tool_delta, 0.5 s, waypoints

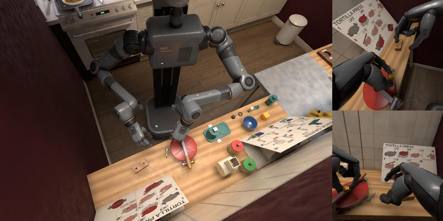R -49 931 283, 62 77 -15, 12 -28 -95, 24, tips 17 18 124, 26 74 125, 6 44 75, -13 41 67. L 78 946 323, -16 96 21, 30 -15 94, 6, tips 15 -30 124, 25 -60 124, 6 -44 67, -13 -41 60. Base. Camera 1070, 3 89 45, 100 -4 0

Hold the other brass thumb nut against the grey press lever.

R500501499500500500499t500500500i500499500m500500500r500500500 L461543498479539452494t501491498i499511496m500499497r500499498 B500500500
